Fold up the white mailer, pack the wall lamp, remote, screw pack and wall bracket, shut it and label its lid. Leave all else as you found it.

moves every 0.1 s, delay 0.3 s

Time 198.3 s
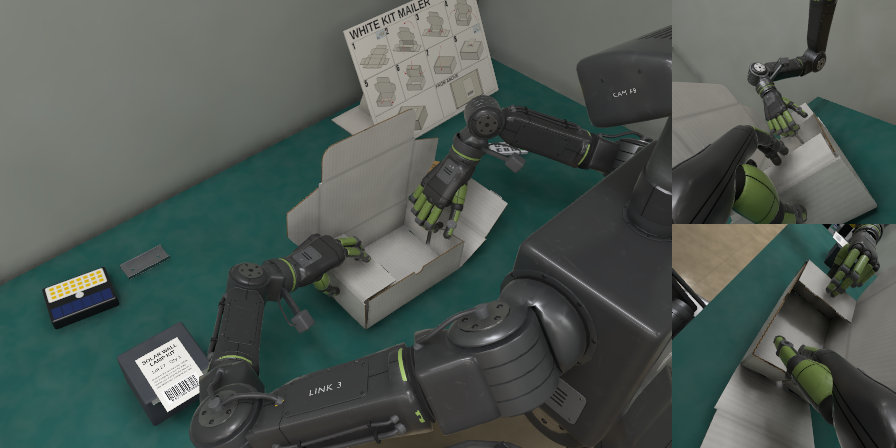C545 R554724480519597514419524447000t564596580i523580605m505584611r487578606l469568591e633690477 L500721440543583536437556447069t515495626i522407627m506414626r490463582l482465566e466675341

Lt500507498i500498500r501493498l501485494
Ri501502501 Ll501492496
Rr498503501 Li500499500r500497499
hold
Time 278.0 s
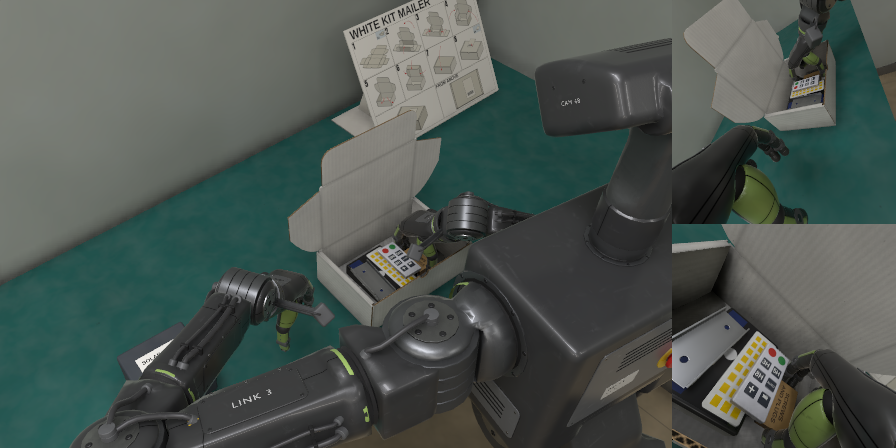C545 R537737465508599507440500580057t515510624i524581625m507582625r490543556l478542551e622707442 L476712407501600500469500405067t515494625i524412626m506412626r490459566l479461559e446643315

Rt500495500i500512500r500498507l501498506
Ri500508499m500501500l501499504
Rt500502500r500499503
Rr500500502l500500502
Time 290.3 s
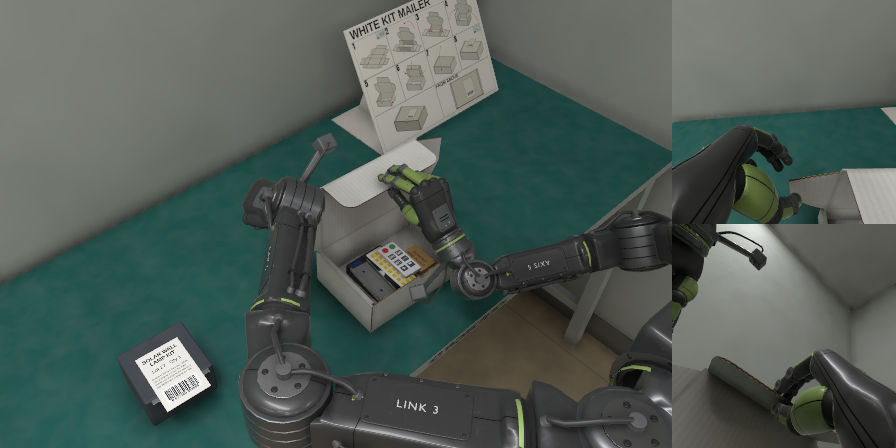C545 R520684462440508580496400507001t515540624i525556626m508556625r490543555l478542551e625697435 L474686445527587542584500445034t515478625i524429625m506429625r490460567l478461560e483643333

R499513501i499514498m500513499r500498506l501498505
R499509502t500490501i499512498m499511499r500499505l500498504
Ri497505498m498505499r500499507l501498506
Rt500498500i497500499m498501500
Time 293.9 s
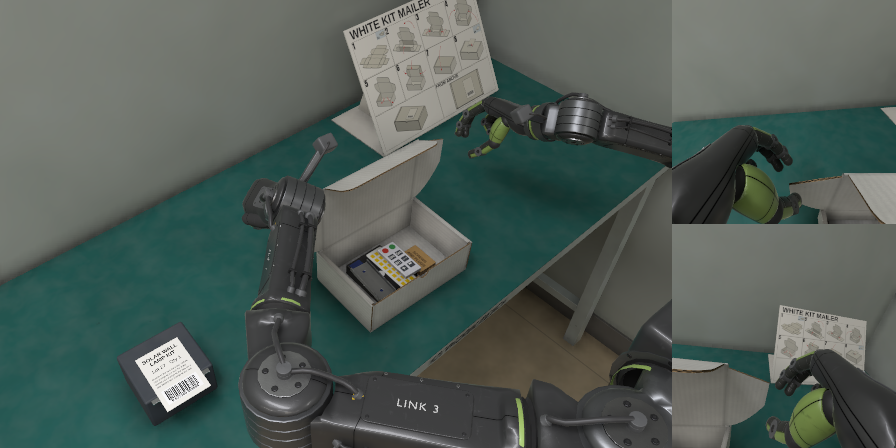C545 R558685493449585508473474593033t515523624i524571625m506571625r490540566l479539559e663671455 L474686445527587542584500446034t515478625i524429625m506429625r490460567l478461560e483643333

R493498507494500499500 L501499499
hold
hold
hold
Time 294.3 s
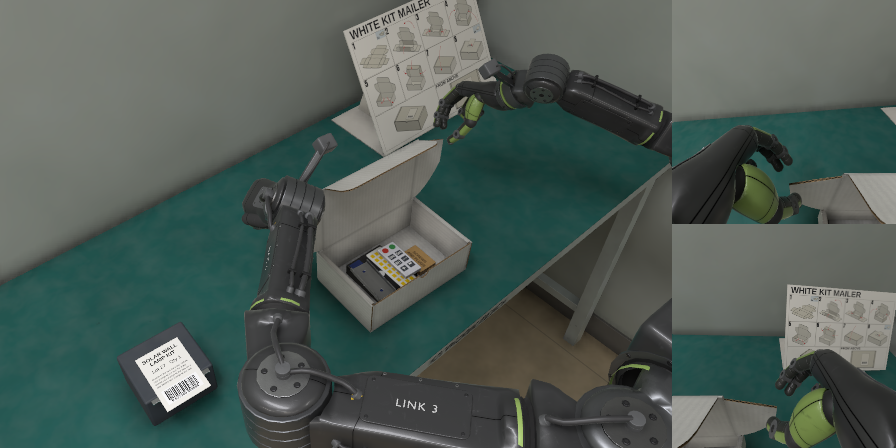C545 R550685500452587488471497596033t515523624i524571625m506571625r490540566l479539559e649667458 L474686445527587542584500445034t515478625i524429625m506429625r490460567l478461560e483643333

hold
hold
R499499498
hold
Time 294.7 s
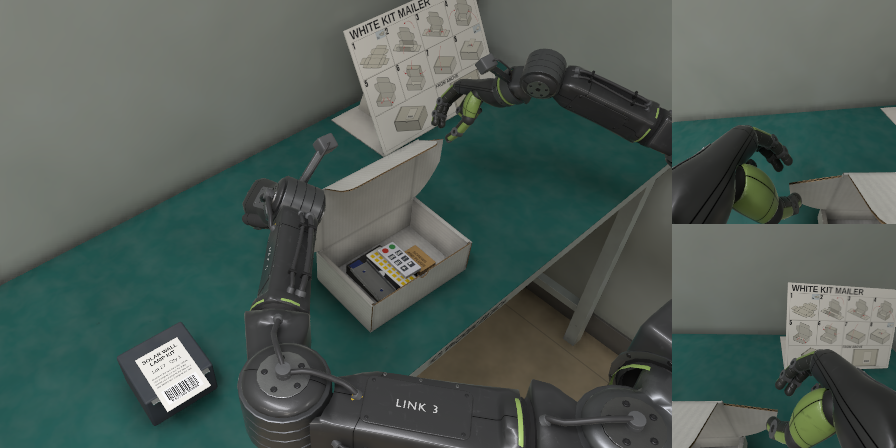C545 R549685501452587485471500596033t515523624i524571625m506571625r490540566l479539559e648667458 L474686445527587542584500446034t515478625i524429625m506429625r490460567l478461560e483643333

hold
hold
R496508497 L504508504
R491518495 L507517508
R488523495e491507497 L508522510
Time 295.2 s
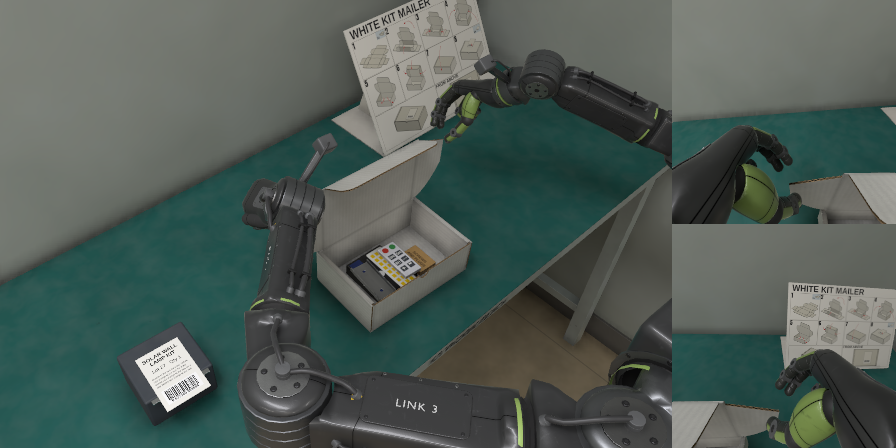C545 R549685501452587486471500596033t515523624i524571625m506571625r490540566l479539559e648667458 L474686445527587542584500445034t515478625i524429625m506429625r490460567l478461560e483643333

R489520496 L507520509
R494511497 L505512505
hold
L501498499
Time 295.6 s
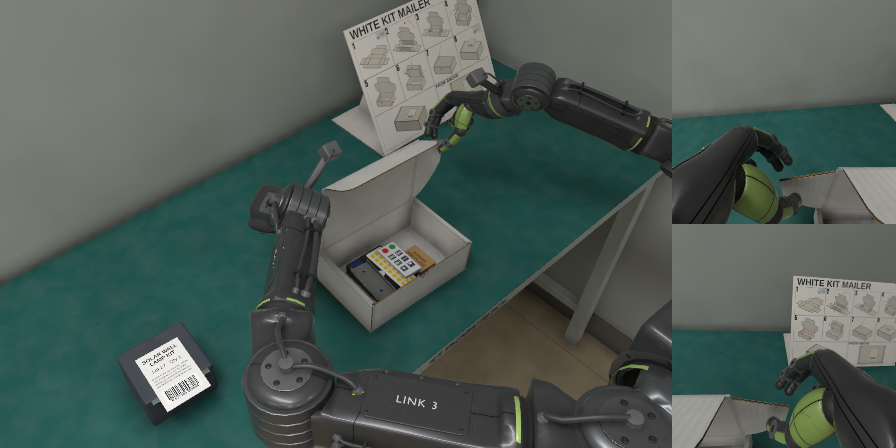C545 R545692500452587485471500596033t515523624i524571625m506571625r490540566l479539559e646669457 L477692448527587542584500445034t515478625i524429625m506429625r490460567l478461560e484646336

Rt500504500i500496500m500496500 Lt500494500i500504500m500504500
hold
Rt500504500m500496500 Lt500494500i500504500m500504500
R500499499t500504500i500496500m500496500 Lt500495500i500504500m500504500
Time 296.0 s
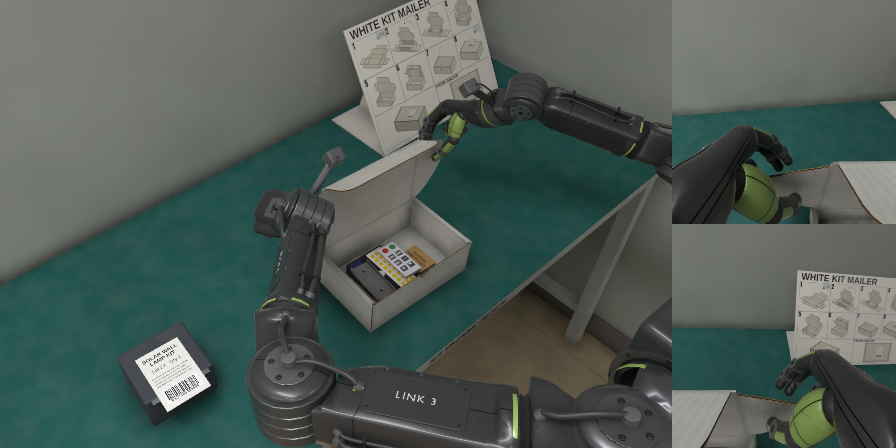C545 R543695499452587485471500596033t515523624i524571625m506571625r490540566l479539559e645670457 L478696449527587542584500445034t515478625i524429625m506429625r490460567l478461560e484648338

Ri500496500m500496500 Lt500496500i500504500m500504500
Rt500503500i500496500m500496500 Lt500496500i500504500m500504500
Rt500504500i500496500m500496500 Lt500495500i500504500m500504500
Ri500496500m500496500 Lt500495500i500504500m500504500
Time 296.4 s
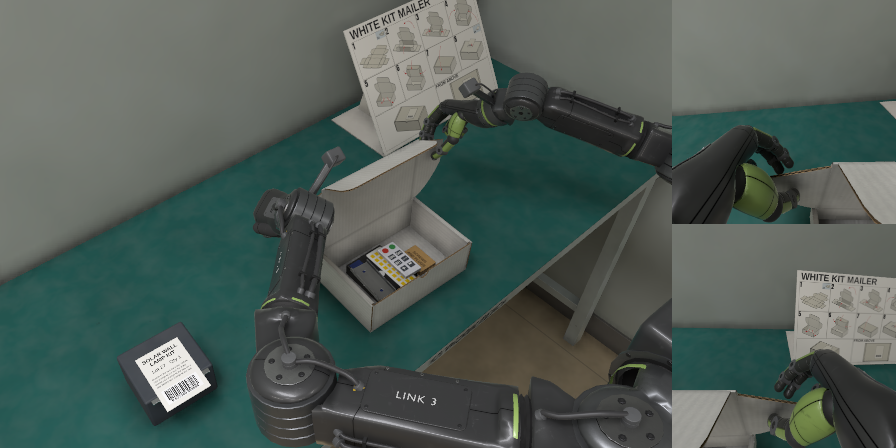C545 R543695499452587485471500596024t515527624i524566625m506566625r490540566l479539559e645670457 L477696449527587542584500446022t515471625i524434625m506433625r490460567l478461560e484648338

Rt500504500i500496500m500496500 Lt500495499i500504500m500504500
Rt500504500i500496500m500496500 Lt500495499i500505500m500504500
Rt500504500i500496500m500496500 Lt500495500i500505500m500504500
Rt500504500i500496500m500496500 Lt500501500i500505500m500504500
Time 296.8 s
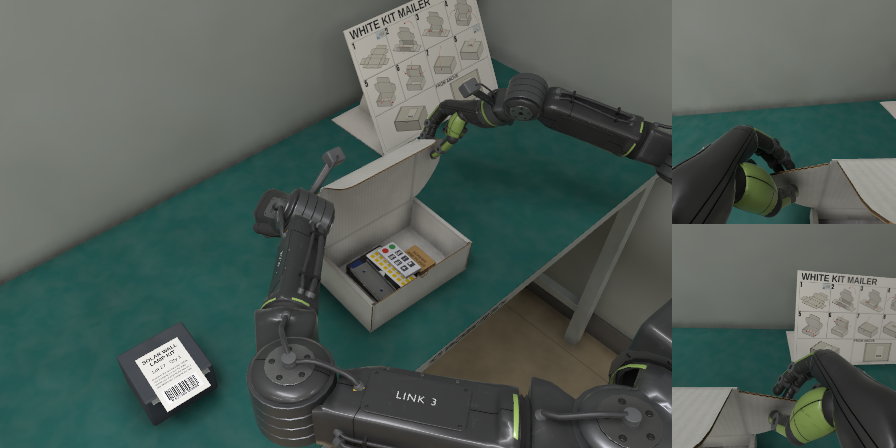C545 R543695499452587485471500596015t515531624i524561625m506561625r490540566l479539559e645670457 L478696449527587542584500445012t515466625i524439625m506439625r490460567l478461560e484648338

Rt500505500i500495500m500495500 Li500505500m500505500
Rt499500500i500495500m500495500 Li500505500m500499500
Ri500495500m500499500 Lt500490497i499502498m500502498r500500499l501500499
Rt501509497i499498499m500497498r500500499 Lt501482494i498505497m500506496r500500497l501500497
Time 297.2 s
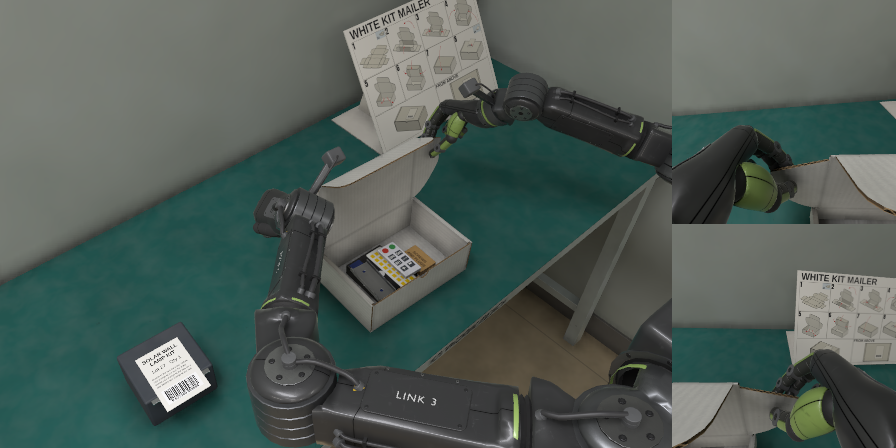C545 R543695499452587485471500596008t515534624i524557625m506557625r490540566l479539559e645670457 L478696449527587542584500446004t515462625i524444625m506442625r490460567l478461560e484648338

Rt502518494i498496497m499494496r500500497l500500498 Lt502477491i498507496m499509495
Rt503523491i498494496m499491495l501500497 Lt503480493m499510496r500500497
R502498498500501501500i498494497m499490495r500500497 L501498498500499500500t503482493r500500497l500500498
R505499494499507504500i498493497m499489494r500500497l501501497 L505499494503493498500i498509496m499510495r500500497l500500498
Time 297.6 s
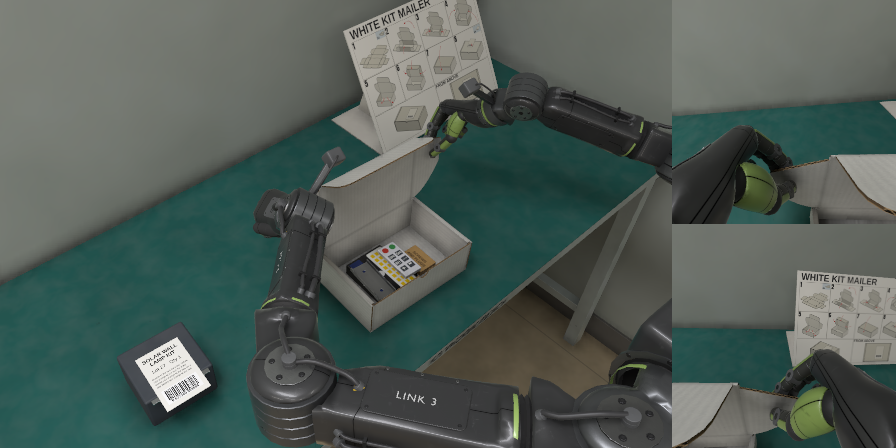C545 R543695499452587485471500596003t515535624i524551625m506554625r490540566l479539559e645670457 L478696449527587542584500445000t515461624i523448624m506444625r490460565l479461559e484648338

R508499489498513507500t502518493r500500497 L510500489507486496500r500500497l501500498
R508499485498516509500r500500497l500500498 L513500488508484496500r500500497l501499498e499510491
R506499483499517510500r500500497l500500498 L515500489508484496500e500509495
R503500483500517510500 L516500492509483496500r500499497l500500498
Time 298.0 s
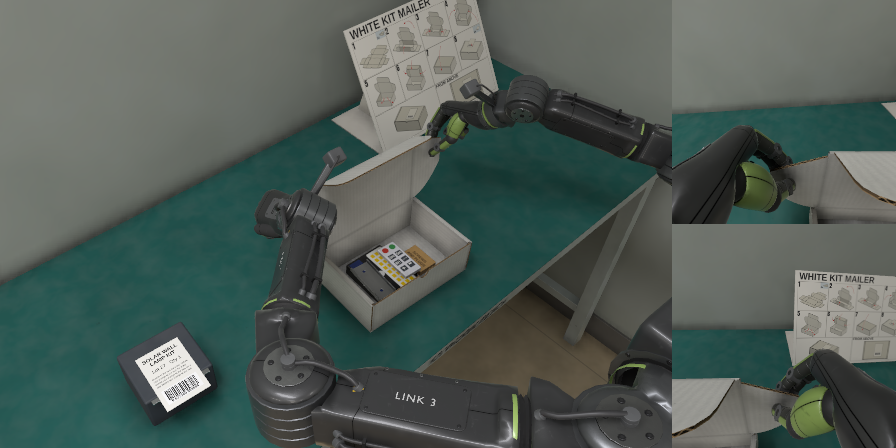C545 R543695498451586486473500596000t515539623i523551624m506554625r490540563l479539556e646671456 L478696449527586543585500447000t515459624i524448625m506444625r490460562l479460556e484648337

R500500482500516510500 L517500495509483497500l500500498
R497500480500516510500t505517493r499501498l500501498 L519500497509484498500
R495499479501516510500 L520499499510484498500
R493499480502516510500 L521500501511484498500m500508497r499499499l500499499
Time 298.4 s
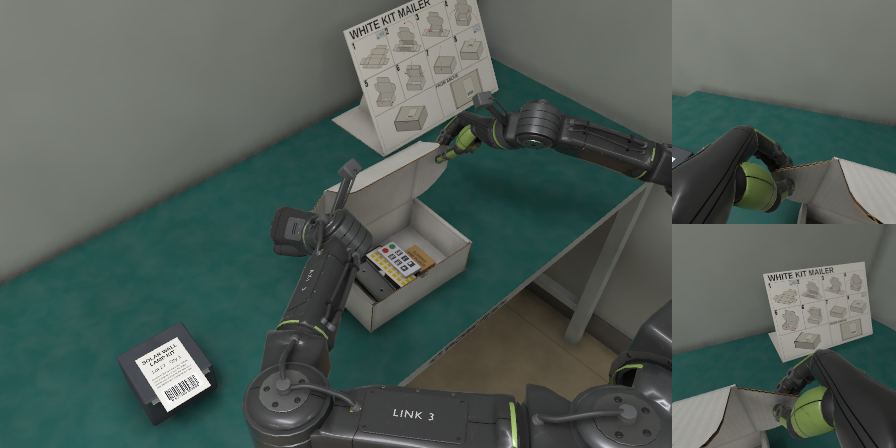C545 R547695493437577501500499600000t513539623i522551624m505555625r491540559l479540553e650679453 L483696444517578561596501473000t514459623i524448624m505444624r491460559l479460553e484653332

R492499481502516510500i498490496m500492497r500502499l500501499 L520500503511485499500e509515520
R490500482503515510500e477515486 L520500506510485501500i496512495m501505499e513518525
R488500482504514511500t501518493i498489495m500495498e477514486 L521500508511486501500m501504499r500499499l500499499e518528525
R485501481505509511500 L522501510512491502500e519533519
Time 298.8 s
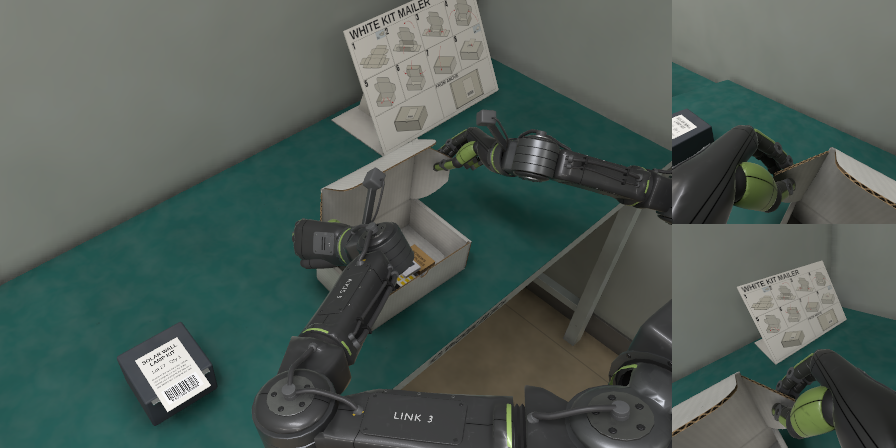C545 R546695487429569517522499597000t515539623i523553625m505552623r490541557l478541552e646687448 L488696443503569572600500495000t515459624i525446625m505446623r491459557l479460552e486660336

R485503479506503511500 L522503509512497503500e518532511
R492507478506498510500t498517493i499488495 L523507502511501503500t499482493i498513495r500499500e515530499
R499511476507495508500 L523511495510504504500e513529490
R502514476507493507500t498518493m500490496 L523513492509506505500t497483493m499509497e512528485
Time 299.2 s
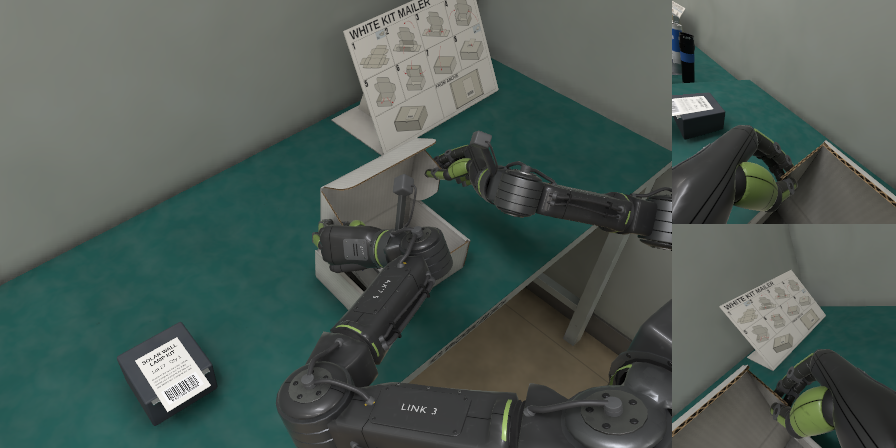C545 R542695482426555539546499589000t518539624i523555625m505552624r490542556l478541551e638693442 L495696446484555582598501519000t517459624i523443626m506446624r490458556l478458551e492671344

R503516476507493507500 L521515491509507505500e512527482
R502518478507493507500 L519518491508507504500t497485493m498512494e513526482
R502520479506493506500t498516493m499488494 L518520492507506504500e514525482
R502522482505493504500 L516521492506506504500e514523482
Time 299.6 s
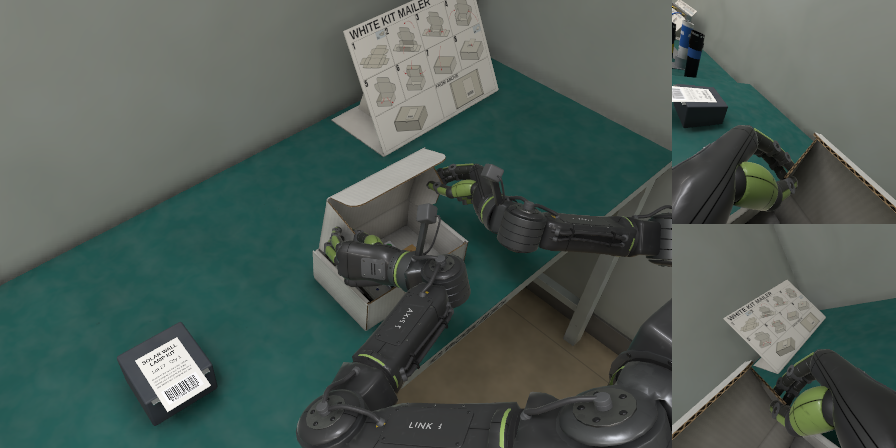C545 R544699476421542545548495588001t519541623i524559626m506555625r490542556l478541551e643699437 L500700443478542588597505522004t518458623i524437627m507441626r490457556l478458551e498683340

R503523485505493503500 L513522492505506504500e513520481
R505523488504494502500e515509488 L509522491503506503500e512517480
R505522492502495500500e514510485 L505521491501505503500t500485494m500510496e510513481
R502515494501495499500e509506490 L504514495e506507488
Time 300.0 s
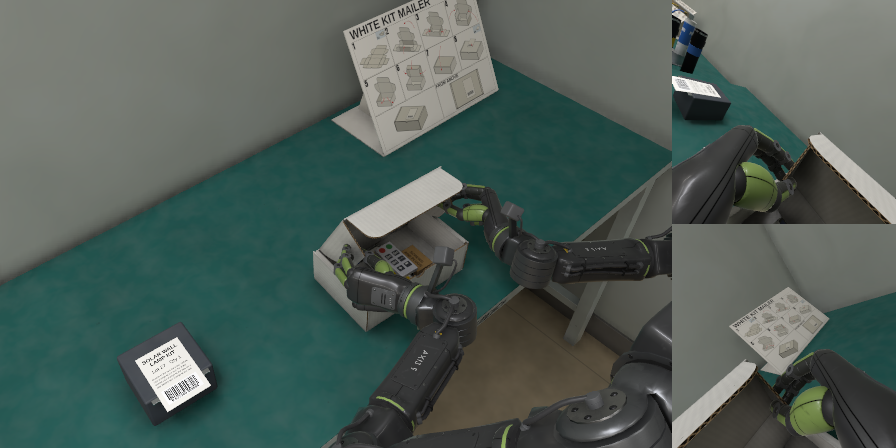C545 R548705471417529547546489588002t519541623i526560627m506556626r490542556l478541551e650703433 L504707437477529593597511520005t516459623i524437627m505442625r490457556l478458551e503693332

R499508495 Lt503485495i496521492
Rt501517493i495485495 Li496522491
Li496520492
Rt501513495i496489497m500491496 Lt504483494i495518493
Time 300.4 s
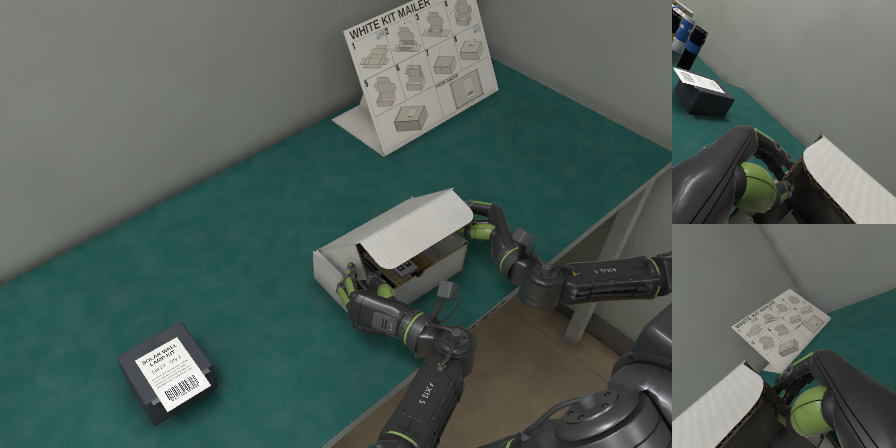C545 R551712469415523547544485588001t517541623i526559626m506556626r490542556l478541551e655706427 L505713433479524595597515518004t513459623i525438627m505443625r490457556l478458551e508699325

Rt500504499i500496499m500497499 L505501502
Rt500499500i501501500m500501500 Li494522491m500508496
Rt499497500i501503499m499503500
Rt499495500i500504499m499505500
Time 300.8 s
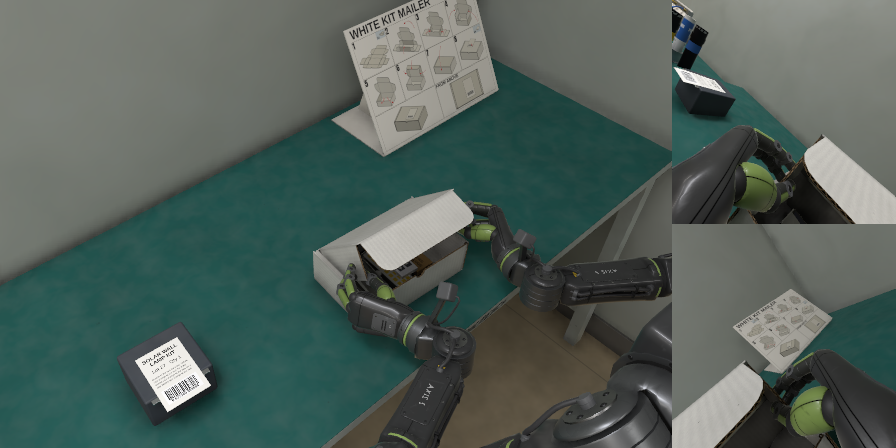C545 R551712468414523546544485589002t517541623i525559627m506556626r490542556l478541551e656706427 L505714433479524595597515518003t514460624i526440627m505444625r490457556l478458551e508699325

Rt498488500i499506498m500511499r500500503l500500503
Rt498490500m500508499r500499504l500499503
Rt498493501i498502499m501504500r500500505l501498506
Ri497500499r500499504l500499504
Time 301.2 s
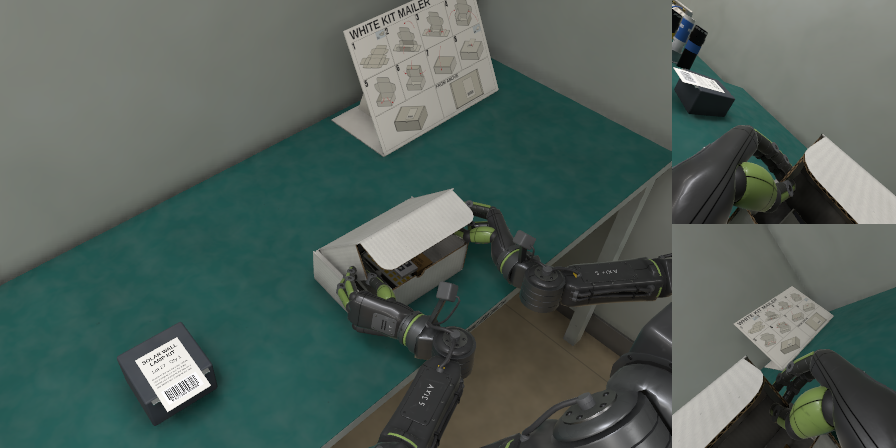C545 R550713467414524544542485590011t517537623i527565626m506560626r490542556l478541551e656706427 L505714433479524595597515518002t514460624i520441626m505444625r490457556l478458551e508699325

Ri497498500m500499500r500500503l500500503
Ri497497500r500500502l500500502
Rr500500502
R503499498t500496500i499501500m500504500
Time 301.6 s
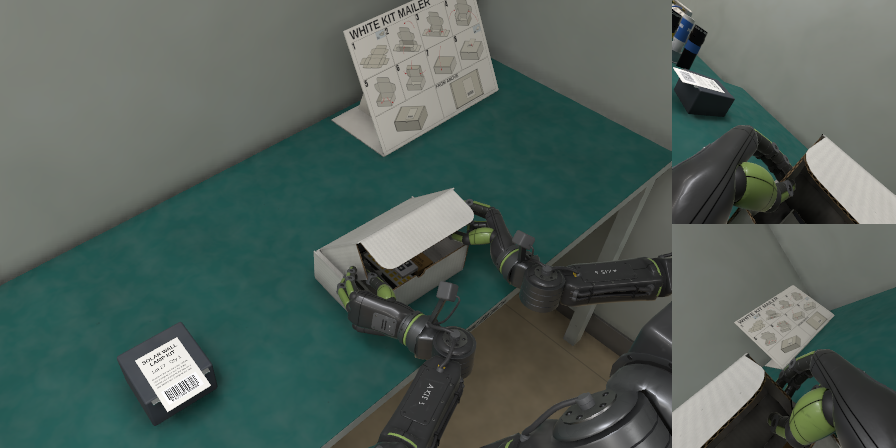C545 R550713467413524544541485590025t515528624i524569625m506566626r490541562l478540557e656706427 L505714433479524595597515518002t514460624i520442626m505444625r490457556l478458551e508699325

R511499489l501500501
R520497480500500499500t500494500i500504500m500506500r500499501 Lt502484494
R527492482500497495500t500493500i501506500m500506500
R529486491500495491500t500495500i501505500m500505500r500499501l500499501e531484513
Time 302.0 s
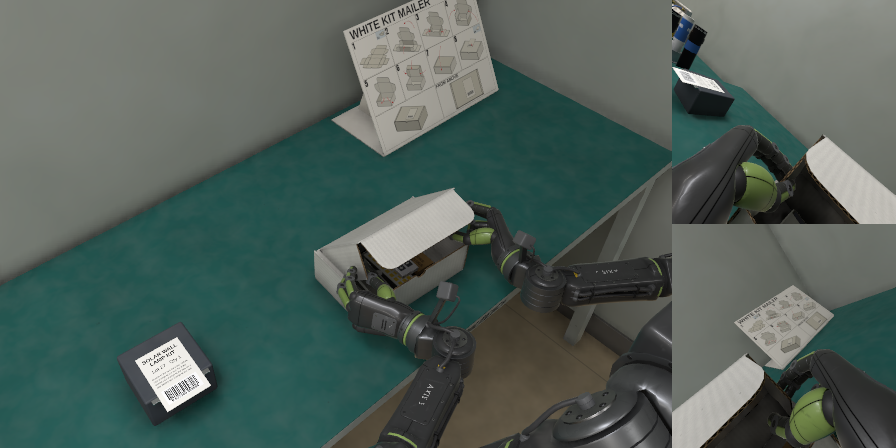C545 R551713467413525544541485590028t515526625i522570625m506568625r490541564l478540558e656706427 L505714433479524595597515517002t514460624i520442626m505444625r490457556l478458551e508699325

R528482502500493487500i501503500
R526480508499491485500i501500500r500500501
R524479509499490484500
R520479507500490484500t500495500i501505500m500505500 Lt500484494
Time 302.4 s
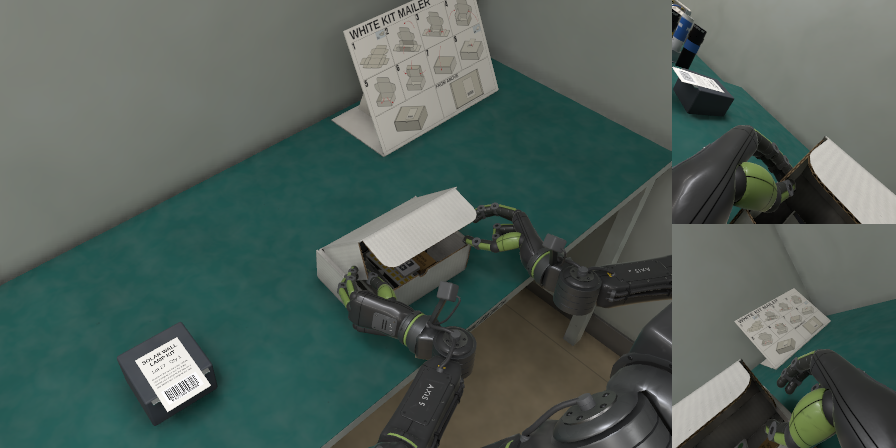C545 R562710460414533539535482592041t515519625i523575625m506574625r490540565l479539559e667704428 L505714433480524595597515517001t515460624i520443626m505444625r490457556l478458551e508699325

R511480505500490484500t500494500i500505500
R501479503499490485500t500495500
R493479501499490485500e491476521
R489480500499490484500
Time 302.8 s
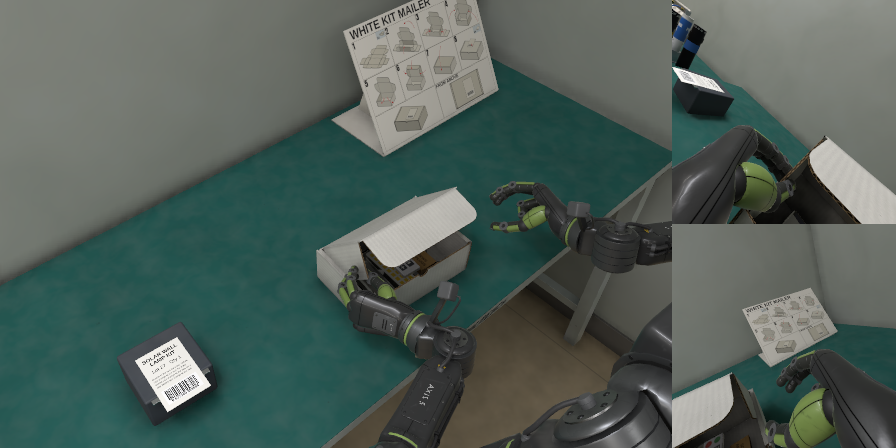C545 R571702463420554526516476596046t515517625i524577625m506577626r490540566l479539560e679690438 L505714433480524595597515517001t514460624i520443626m505444625r490457556l478458551e508699325

R488481499499490484500
R488480498499490484500
R488480499499490484500
R488481499499490484500
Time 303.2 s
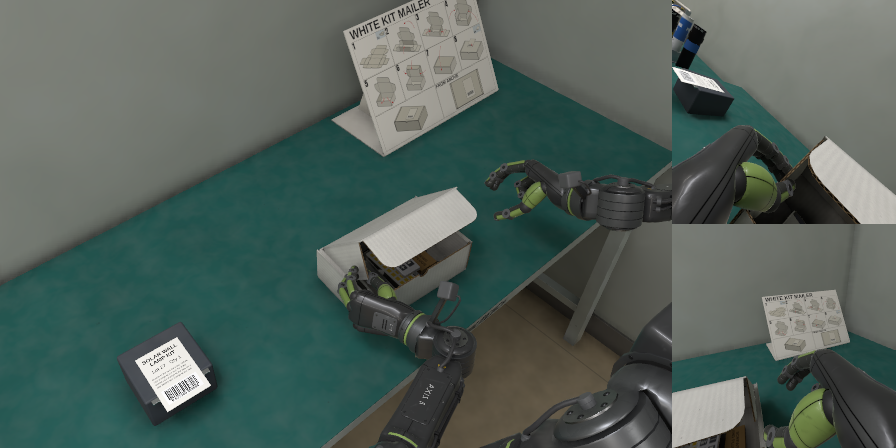C545 R568694463432572514495477597052t515513625i524580625m506580626r490540566l479539560e677679446 L505714433480524595597515517001t514460624i520443626m505444625r490457556l478458551e508699325

R485483497499490484500
R481485495499490484500 Lt499485494
R475490492499490484500
R469495489499490484500
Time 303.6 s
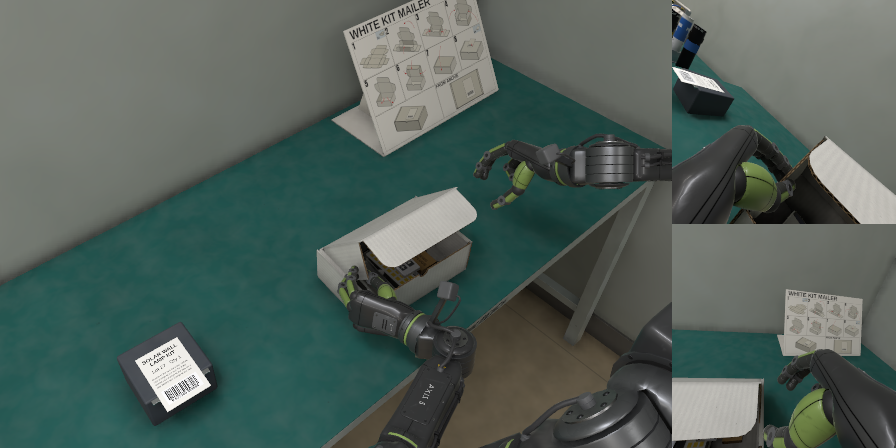C545 R564688462448585505478481596052t515513625i524580625m506580626r490540566l479539560e667672454 L505714433480524595597515517001t514460624i520443626m505444625r490457556l478458551e508699325

R465498487499490484500e446485504
R463499486500491484500e445484500
R463499486500491485500e445484495
R464500486499490485500e448484491
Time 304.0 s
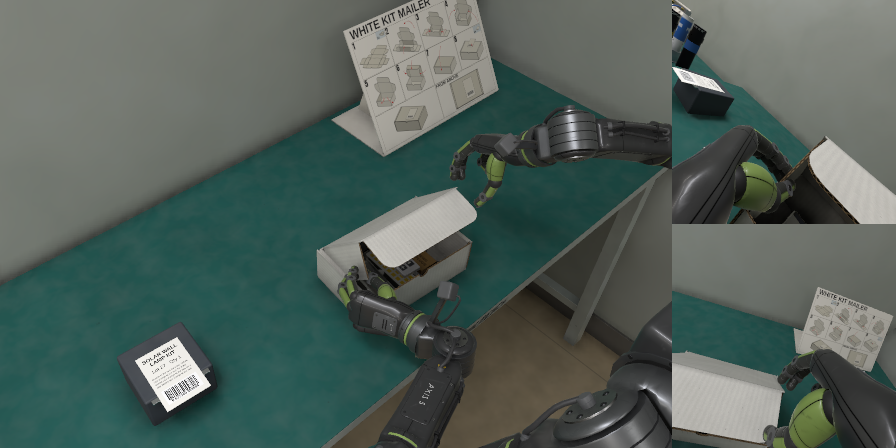C545 R552684458473596496458492590052t515513625i524580625m506580626r490540566l479539560e648667458 L505714433480524595597515517001t514460624i520443626m505444625r490457556l478458551e508699325

R468505488500491486500
R474511490500493489500
R486518494500496494500
R496522498
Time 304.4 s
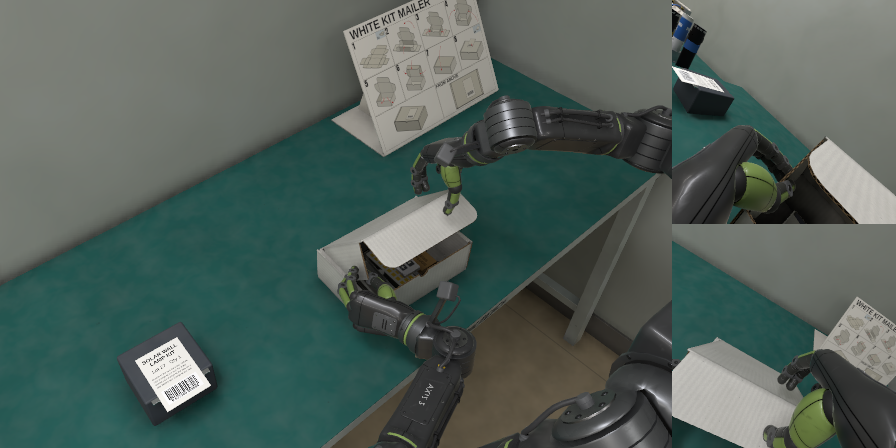C545 R537685452498600492444505583052t515513625i524580625m506580626r490540566l479539560e625659457 L505714433480524595597515517001t514460624i520443626m505445625r490457556l478458551e508699325

R501515500 Lt499484494i501517492m500506497
hold
R502499500 Lt498485494i500516493
Lt496484494i497513495m500505498
